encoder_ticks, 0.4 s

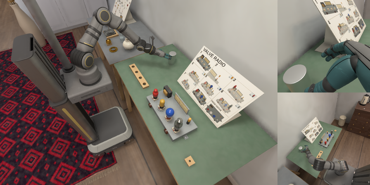R joints -36 50 -34 103 63 -24 51, 656 -13 127, 79 17 -59, 21 -98 0, 69, tips 12 -2 105, 20 80 106, 5 80 105. Torso joints 586. Base. Camera 130 -727 835, 21 55 -81, 91 -42 -5
1636,2617,1664,3219,2767,1777,2627,69,12,-2,105,20,80,106,5,80,105,586,0,0,2048

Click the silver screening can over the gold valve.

1629,2630,1661,3204,2792,1781,2613,69,12,-2,105,20,80,106,5,80,106,586,0,0,2048
